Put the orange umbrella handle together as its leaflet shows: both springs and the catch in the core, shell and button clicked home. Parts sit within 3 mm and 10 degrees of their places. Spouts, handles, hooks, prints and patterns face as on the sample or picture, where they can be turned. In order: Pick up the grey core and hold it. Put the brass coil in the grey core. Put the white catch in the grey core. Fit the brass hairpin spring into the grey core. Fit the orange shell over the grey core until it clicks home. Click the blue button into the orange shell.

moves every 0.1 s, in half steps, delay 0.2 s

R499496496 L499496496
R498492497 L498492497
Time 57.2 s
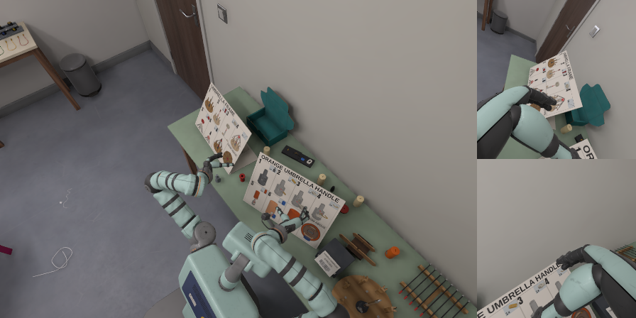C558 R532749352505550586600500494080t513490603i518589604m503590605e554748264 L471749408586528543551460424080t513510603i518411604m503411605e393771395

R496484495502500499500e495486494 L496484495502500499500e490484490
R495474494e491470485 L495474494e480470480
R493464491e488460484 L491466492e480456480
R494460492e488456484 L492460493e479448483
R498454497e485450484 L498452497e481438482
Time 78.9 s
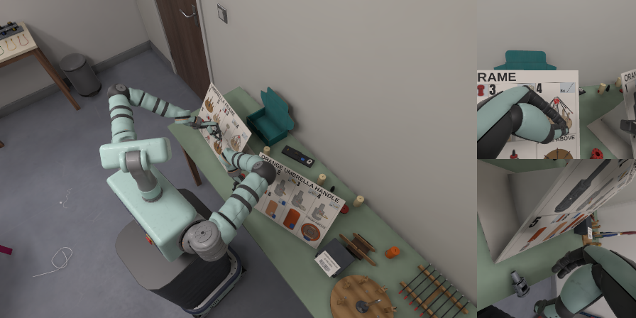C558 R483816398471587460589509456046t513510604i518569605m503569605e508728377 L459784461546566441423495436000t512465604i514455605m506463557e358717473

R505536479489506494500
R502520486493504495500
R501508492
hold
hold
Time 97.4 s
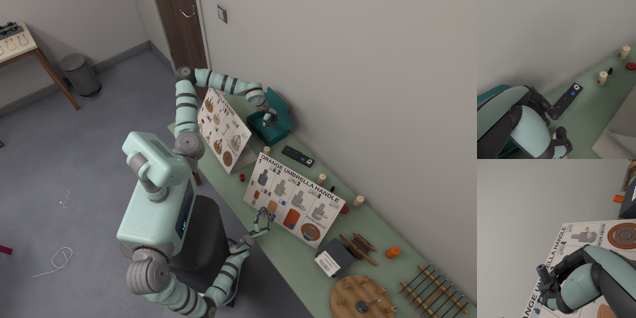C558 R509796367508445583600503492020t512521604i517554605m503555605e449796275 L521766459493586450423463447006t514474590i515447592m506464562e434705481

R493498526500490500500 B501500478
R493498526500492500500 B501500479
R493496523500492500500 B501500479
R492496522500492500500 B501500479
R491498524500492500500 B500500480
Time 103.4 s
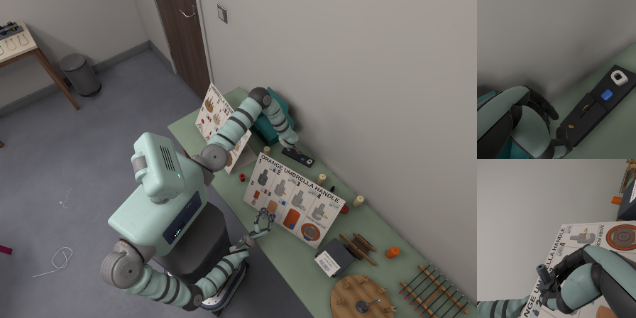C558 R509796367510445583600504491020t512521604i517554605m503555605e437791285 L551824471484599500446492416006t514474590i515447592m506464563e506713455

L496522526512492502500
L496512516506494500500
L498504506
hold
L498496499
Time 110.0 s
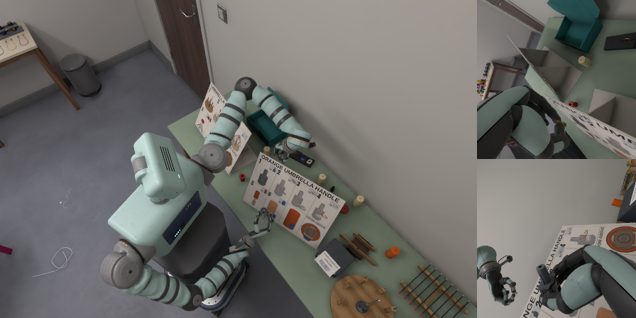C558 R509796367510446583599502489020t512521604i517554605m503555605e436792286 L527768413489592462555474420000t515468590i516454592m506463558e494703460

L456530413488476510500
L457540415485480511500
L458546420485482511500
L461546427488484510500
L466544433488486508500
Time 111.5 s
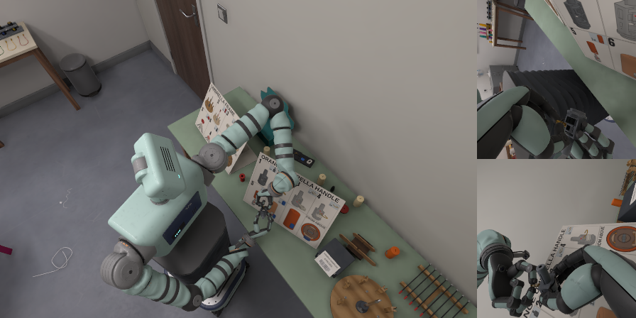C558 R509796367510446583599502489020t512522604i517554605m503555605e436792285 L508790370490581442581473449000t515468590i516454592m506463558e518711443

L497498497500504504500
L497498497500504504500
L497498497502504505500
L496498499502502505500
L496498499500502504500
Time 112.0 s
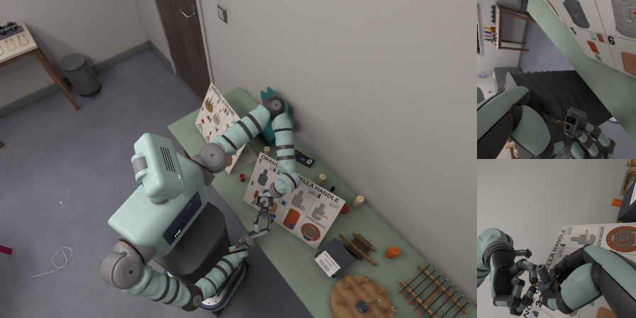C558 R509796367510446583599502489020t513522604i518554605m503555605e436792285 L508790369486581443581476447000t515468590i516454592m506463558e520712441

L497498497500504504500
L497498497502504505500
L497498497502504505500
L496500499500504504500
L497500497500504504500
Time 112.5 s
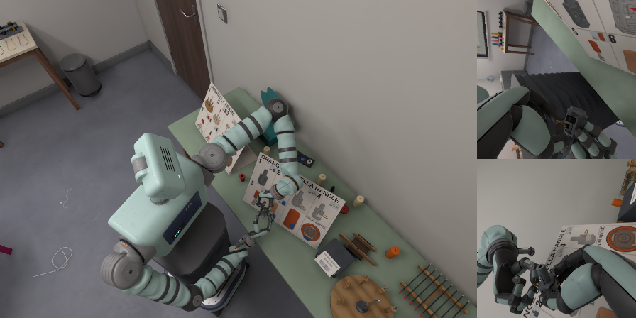C558 R509796367510446583599502489020t513522604i518554605m503555605e436792285 L508791369480581445580481444000t515468590i516454592m506463558e522713439

L497498497500504504500
L496498499501502503500
hold
hold
L498496499500500500500
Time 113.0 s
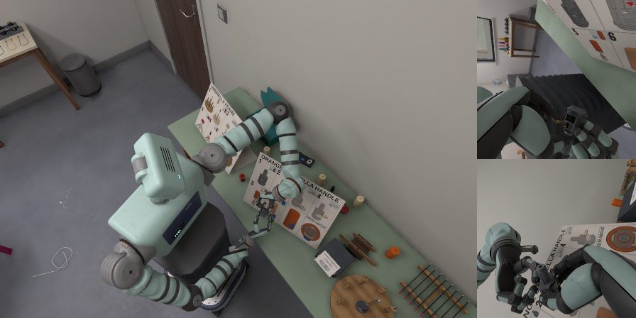C558 R509796367510446583599502489020t513522604i518554605m503555605e436792285 L507791369475580446579485441000t515468590i516454592m506463558e523714437

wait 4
L496498500
hold
hold
hold
L496498499
L497498497
L497500497
hold
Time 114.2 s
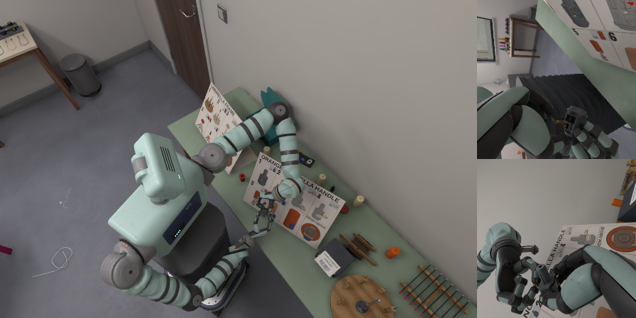C558 R509796367510446583599502489020t513522604i518554605m503555605e436792285 L507791369475580446579485441000t515468590i516454592m506463558e524714437

hold
L496500499
hold
L499498497
L499498497
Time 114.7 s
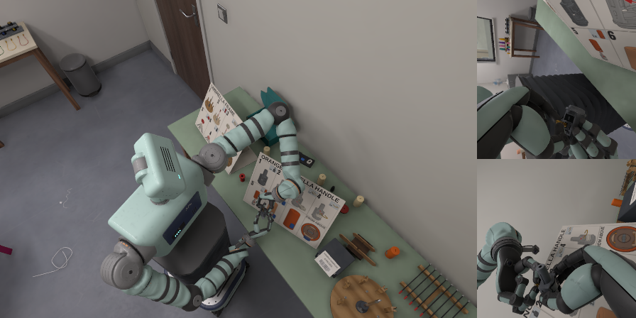C558 R509796367510446583599502489020t513522604i518554605m503555605e436792285 L507792368475580446579485441000t515468590i516454592m506463558e524714436

L496498499
hold
hold
L498498499
L496500499t501499500
L496500499t500499500i500501500
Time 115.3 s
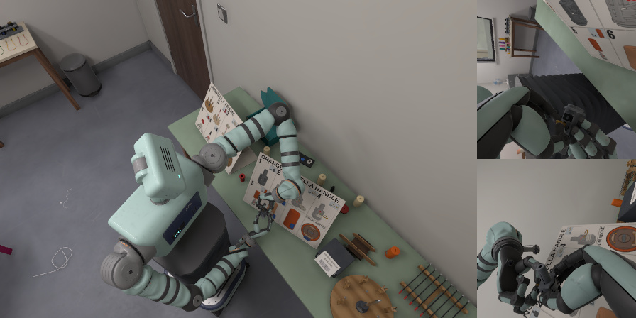C558 R509796367510446583599502489020t513522604i518554605m503555605e436792285 L507792368475580446579485441000t515468590i516454592m506463558e524715436

Lt500501500i500499500
Lt500501500i500498500
Lt500502500i500498500
Lt500502500i500498500
Rt503519495 Lt500502500
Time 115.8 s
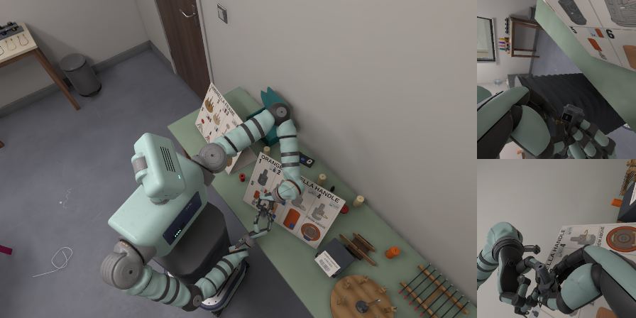C558 R509796367510446583599502489020t513522604i518554605m503555605e436792285 L507793368475580446579486441000t515469591i515453592m506463558e524715436

hold
hold
hold
hold
hold
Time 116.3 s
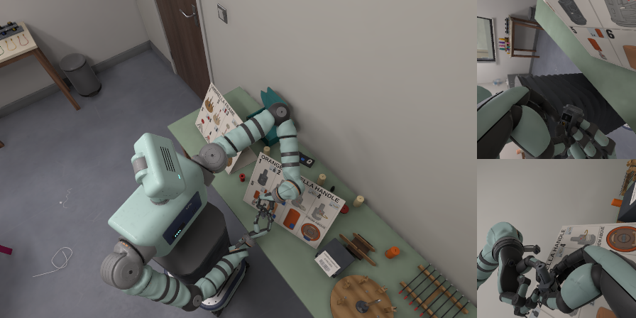C558 R509796367510446583599502489020t513522605i518554605m503555605e436792285 L507793368475580446579485441001t515471590i515451592m506463558e524715436

L498496499t500501500
L497490503
L497482507t500500499i500499500m500500501
L498482510t500499500m500500503
L497484507
L497488503m500500503
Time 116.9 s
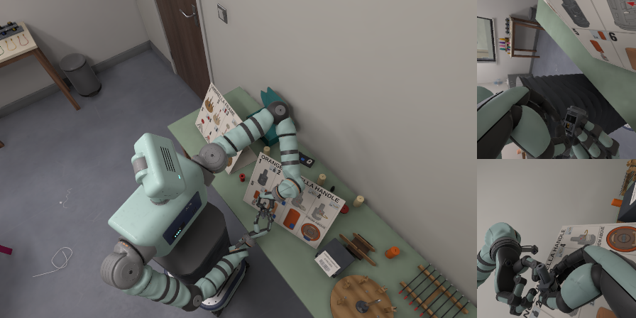C558 R509796367510446583599502489020t513522605i518555605m503555605e436792285 L507790369475580446579485441002t514472590i515451592m506463558e523714437

hold
hold
L499486508m500500501
L501470520500498500500t500503500i499497499
L514458537499486502500t500509500i499492499
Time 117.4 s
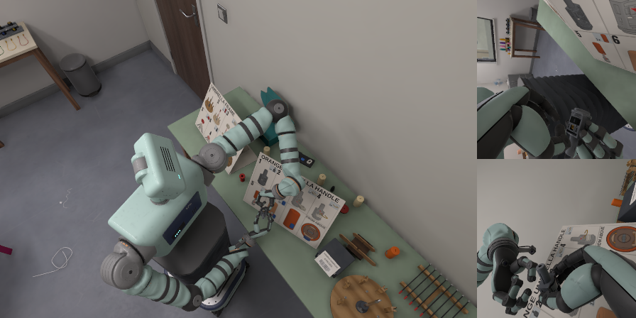C558 R509796367510446583599502489020t513522605i518555605m503555605e436792285 L508789370474580446579486441001t515471590i515450592m506464562e522713438

L527452553499476504500t499510501i498491499
L534450562500470504500i499493500
L536450563500466506500t499504500
Rt501519494 L539454560500464506500
L539460560500464504500
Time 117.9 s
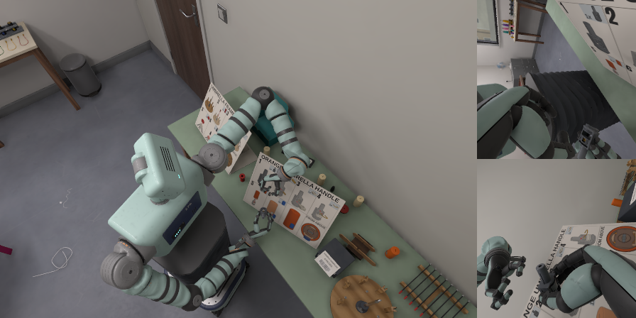C558 R509796367510446583599502489020t513522605i518555605m503555605e436792285 L515777383484579442590487458015t514480591i514441591m506464562e510708451

L540466558500464504500
L539470555500466504500
L540474552499466504500e470502516
L541480550500466504500
L539488549500464504500
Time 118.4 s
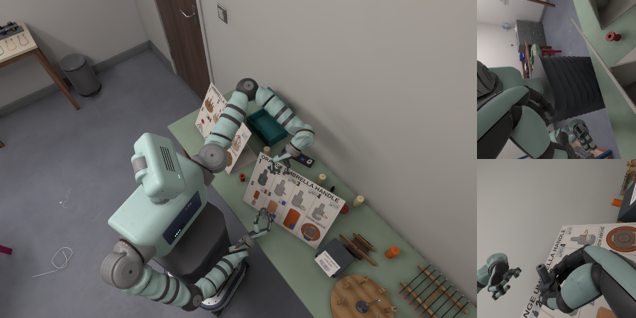C558 R509796367510446583599502489020t513522605i518555605m503555605e436792285 L527768400501579438599492491016t513481590i514441591m506464562e495704460

L538494547501464503500
L539500543501466503500
L538506540500464504500
L538512536501464503500
L537518533501464503500
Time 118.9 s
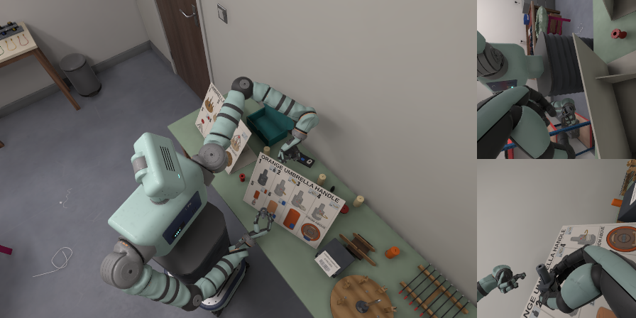C558 R509796367510446583599502489020t513522605i518555605m503555605e436792285 L540766413518579441597497525016t513481590i514441591m506464562e490705462

L535524533501464503500
L534530530501464503500
L530536527501464503500
L529540526501464503500
L529542524502464501500
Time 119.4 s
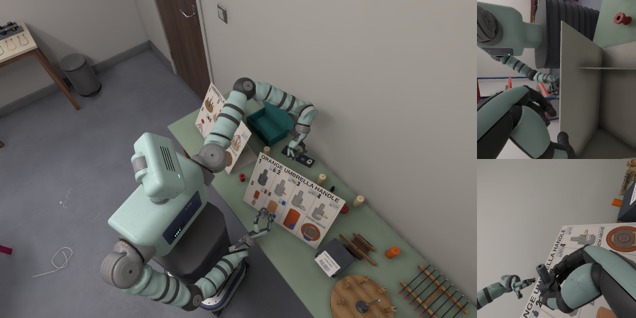C558 R509796367510446583599502489020t513522605i518555605m503555605e436792285 L551774422534580451583500556016t513481590i514441591m506464562e492705461

L527546523502464501500
L524548522502464501500
L522548521502466501500
L520550520502466501500
L519552518502464501500
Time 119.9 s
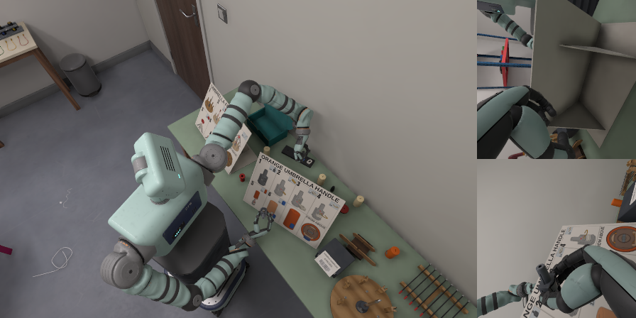C558 R509796367510446583599502489020t513522605i518555605m503555605e436792285 L560788430546581465559501581016t513481590i514441591m506464562e497707460

L516552519502464501500
L516548521502464501500
L514548520502464501500
L512548520501464498500
L512546520501464498500
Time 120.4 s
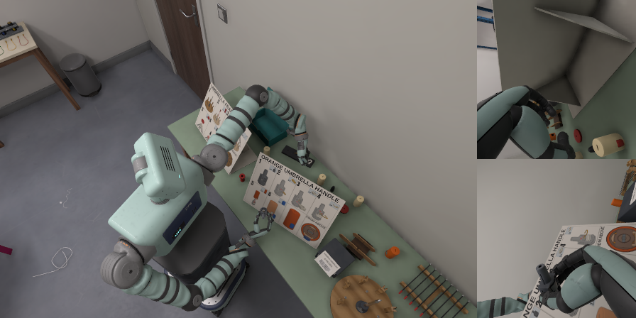C558 R509796367510446583599502489020t513522605i518555605m503555605e436792285 L566803436554583483528501596016t513481590i514441591m506464562e504711456

L511546521502464501500e515524493
L511544521502464501500
L509542523501464498500
L509538523501464498500
L509536523501464498500
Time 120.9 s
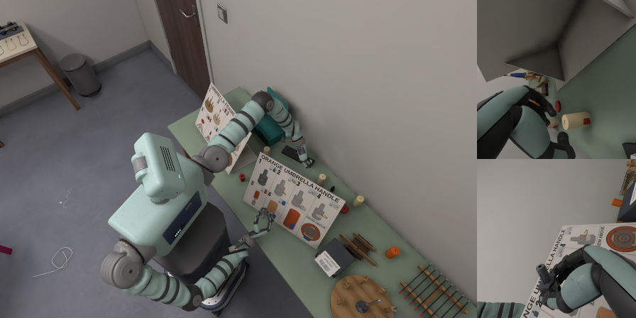C558 R509796367510446583599502489020t513522605i518555605m503555605e436792285 L570817443555583503494500600016t513481590i514441591m506464562e509717454

L508536524501464498500
L508534524501464498500
L508530524501466498500
L507526522500468500500
L504520519500472500500
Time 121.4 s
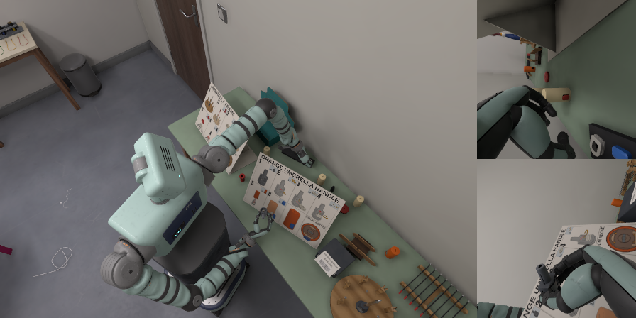C558 R509796367510446583599502489020t513522605i518555605m503555605e436792285 L573829451551583522460500592016t513481590i514441591m506464562e513725452

L502514516501478498500
L501510509501486498500
L500504506501492498500
L499500502500496500500
L498498499500498500500
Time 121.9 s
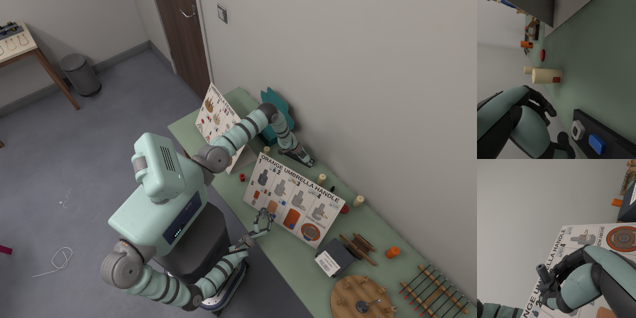C558 R509796367510446583599502489020t513522605i518555605m503555605e436792285 L574835456546583532442500582016t513481590i514441591m506464562e514730451

hold
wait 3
L499494497
hold
hold
hold
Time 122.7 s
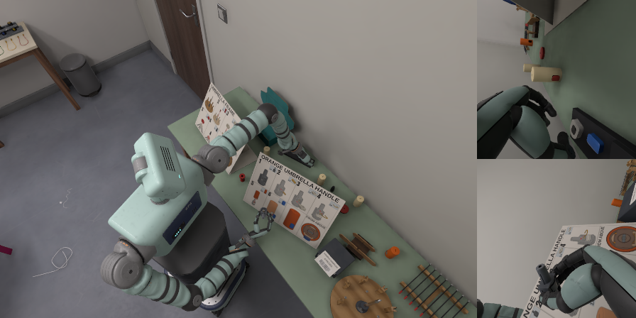C558 R509796367510446583599502489020t513522605i518555605m503555605e436792285 L574835457545583533441500581016t513481590i514441591m506464562e514731451

L502508501t500499500i500501500
L509522505500498500500t501496499i501504499m500500499
L512528507t500499500i500501500m499500500
L510526506501498498500t501497499i501503499m500500499
L509518505t500501501i499499501m500500501
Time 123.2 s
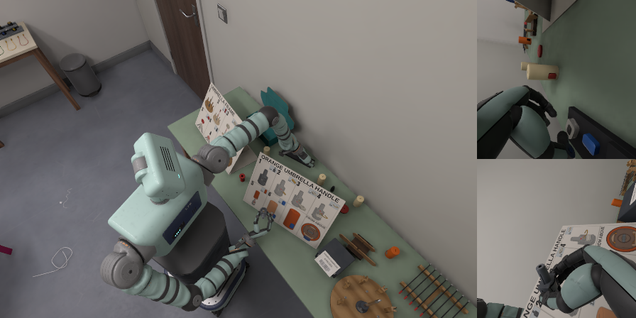C558 R509796367510446583599502489020t513522605i518555605m503555605e436792285 L576839457545583533441500580013t514479590i514442591m506464562e515734449

L504510506
L501502503i500499501
hold
L498496499
Lt500497500i500503500
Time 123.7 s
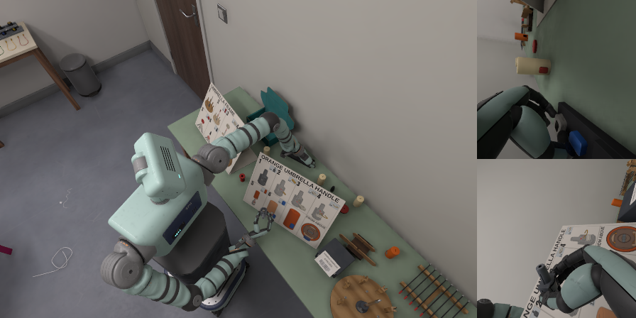C558 R509796367510446583599502489020t513522605i518555605m503555605e436792285 L578843459545583534440500580014t514479591i514442592m505464563e517741447

Lt501495500i500505500
L497496501
Li501505500
Lt500501499i500501499
Lt500499498i501503498m500500498
Lt500497498i501504498m500500497
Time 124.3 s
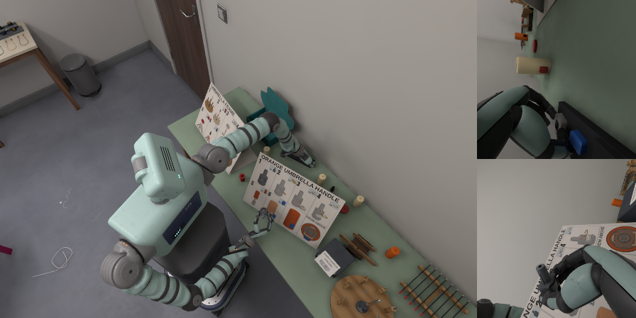C558 R509796367510446583599502489020t513522605i518555605m503555605e436792285 L578843459545583534440500580008t514476591i515446592m506464563e517741447

Lt500498499i500502499
L496496499i500502500m500500497
Lm500500497
hold
hold
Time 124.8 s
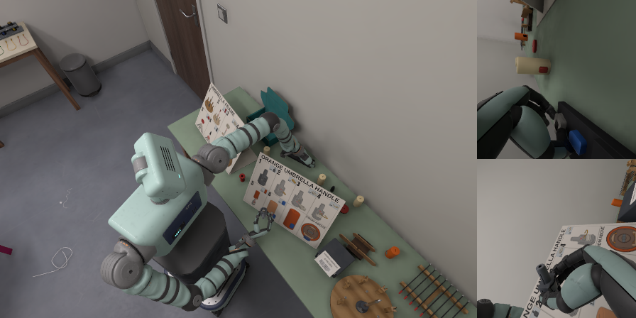C558 R509796367510446583599502489020t513522605i518555605m503555605e436792285 L578843459545583534440500580008t514476590i515447591m506463559e517741447

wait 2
R499490504498496499500 L498488499
R501482509498492499500 L498476499
R503474514498486499500 L496456499
R504466519498482499500 L494442500499504502500
R505462521496480499500 L487434499501514509500i500503499
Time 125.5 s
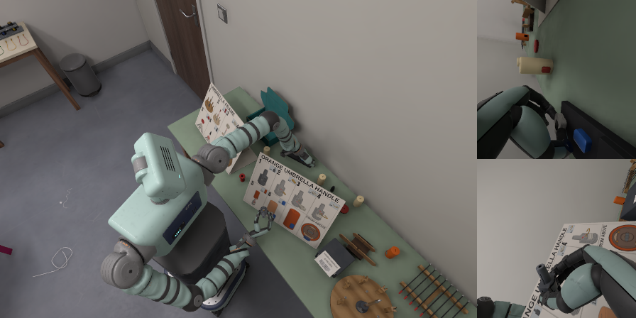C558 R509795368508446584600502492020t513522605i518555605m503555605e438791285 L578841459545583534440500580008t514476590i515447592m506463557e516739448

R505462521496480499500 L479434498501522515500t500498499m500500499
R504466519497482501500 L474434494502528518500i501504498m500499498
R502472516497484501500 L473436487502530518500t500497499i501505498
R502478511498490499500 L472436483502530518500m500500498
R500486506498494499500 L472434479504532519500t501496499i501506498m500500498
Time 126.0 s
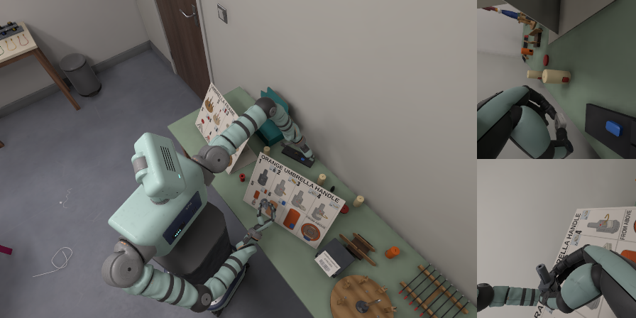C558 R511786373492449585599502510020t513522605i518555605m503555605e447782283 L575824458542586528453494588008t514476590i515447592m506463556e511722453

R497490503 L471432474504532517500
L471432470504532517500t501495498i501506497m500499498
L470432465504532519500
R498498499 L469434463504530519500
L470436461506530517500
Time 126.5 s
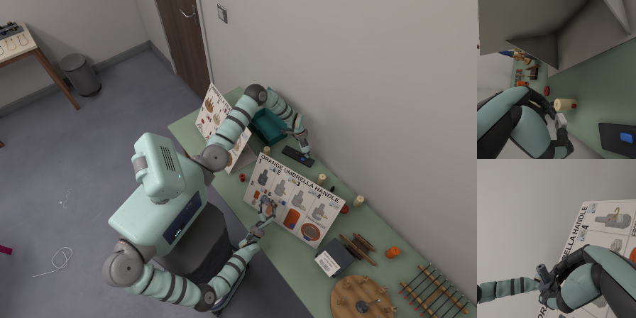C558 R511783375487450586599502516020t513522605i518555605m503555605e450779284 L568807451536591520483486597008t515476591i515447592m506463554e501709458

L468436460506532517500
L467438457504532517500
L466442455504532517500
L465444452506532517500
L465446452506532517500
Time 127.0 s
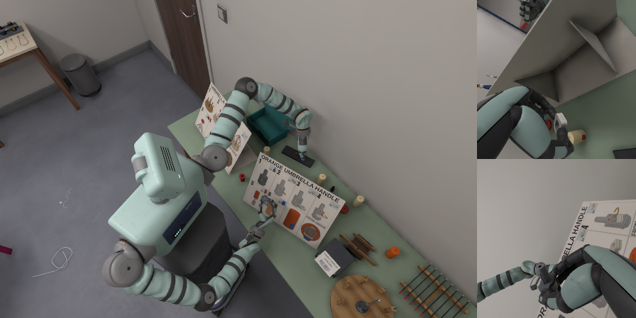C558 R511783375487450586599502516020t513522605i518555605m503555605e450779284 L559790440527595516514480597009t515476591i515447592m506462553e493703460

L463450452506530517500
L461454451507530515500
L460456448507532515500
L460460448506532517500
L458464448506530517500
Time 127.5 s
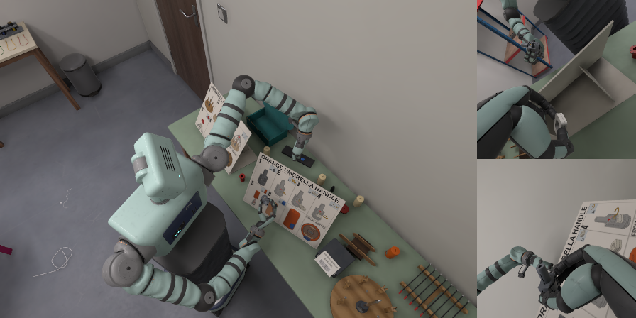C558 R511783375487450586599502516020t513522605i518555605m503555605e450779284 L550777427517597515545478587009t515476591i515447592m506462553e491700460

L456468447506530517500
L454474448508530518500
L452478447508530518500
L452482447506530517500
L450488447506530517500
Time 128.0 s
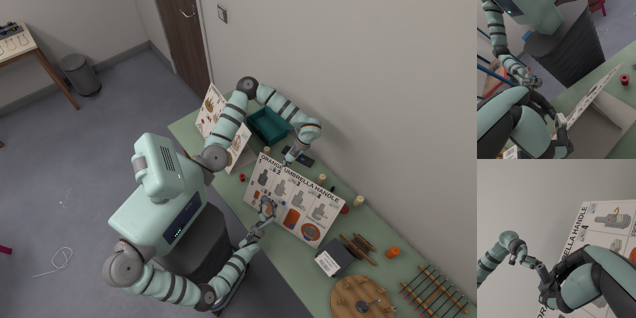C558 R511783375487450586599502516020t513522605i518555605m503555605e450779284 L538768413507598519571482568009t515476591i515447592m506462553e496701458

L445494447506530517500
L443500446508530518500
Rt500519494 L443506448508528518500
L441510447506528517500
L442516450506528517500e552528458
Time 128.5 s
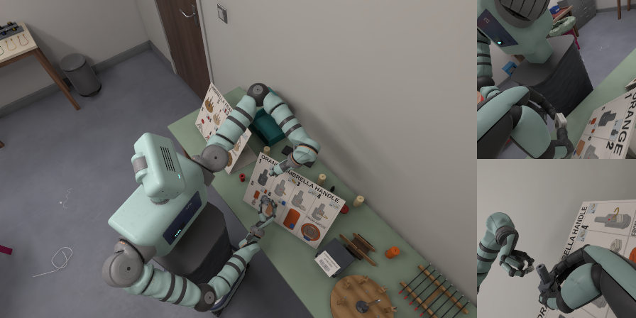C558 R511783375487450586599502516020t513522605i518555605m503555605e450779284 L524766399498597526590491542009t515476591i515447592m506462553e507706452

L447524454507524515500t499496499
L462530460505516510500t499495498
L478532468502508507500
L490526477
Rt503518494 L497518486i501506497
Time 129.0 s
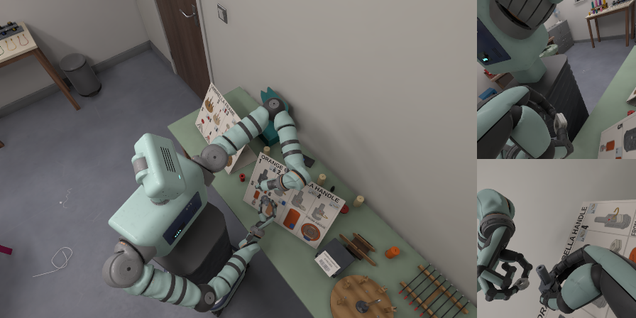C558 R511783375488450586599502516020t511522605i518554605m503556605e450779284 L510772386492594534598502520009t514476591i515448592m506462553e521715441

L498508493498500499500t500496499i501505498
Lt500498499i501504498m500500501
Lm500501502
Li500503498m500501503
hold
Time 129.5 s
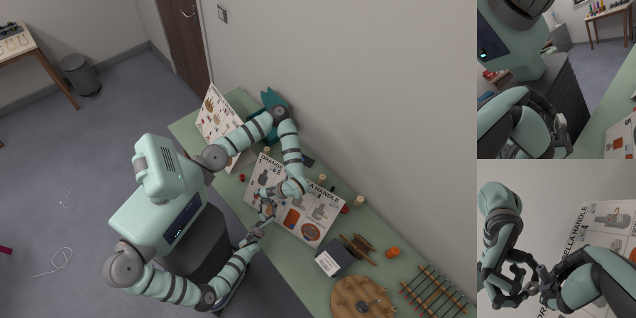C558 R511783375487450586599502516020t512522604i518554605m503556605e450779284 L509777382490594533598504518009t514476591i515447592m506462553e524719437

Li500503499m500500502
hold
L496498500
hold
hold
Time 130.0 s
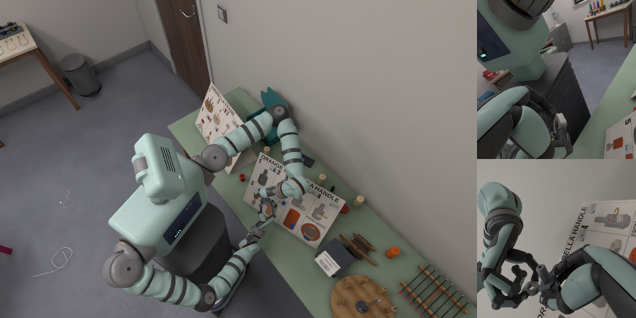C558 R511783375488450586599502516020t512522604i518554605m503556605e450779284 L509777382490594533598504518008t514476591i515447592m506463556e524719437

hold
L498498499501500498500
L497500497501500496500
L497502497501502496500
L497502497502502494500
Rt504518494 L497502497502500494500
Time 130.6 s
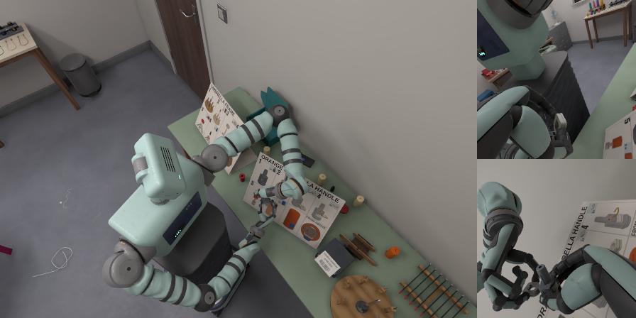C558 R511783375487450586599502516020t512522604i518554605m503556605e450779284 L509778382492594534598502518008t514476591i515447592m506463556e524719437

L497502497
L496500499501500498500
hold
hold
hold
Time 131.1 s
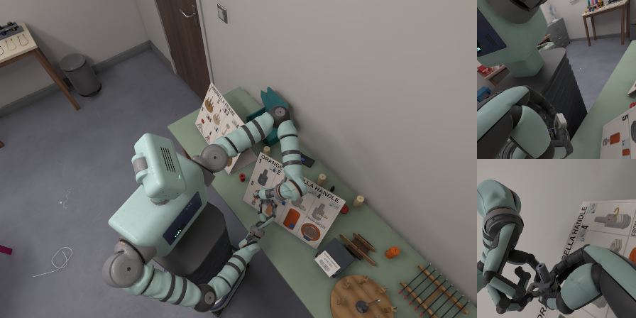C558 R511783375487450586599502516020t514522604i518555605m503555605e450779284 L509779382495593535598499518008t514476591i515447592m506463556e525719436

L497498497
Rt501518495i500486495 L498500495
hold
hold
L498498499
hold
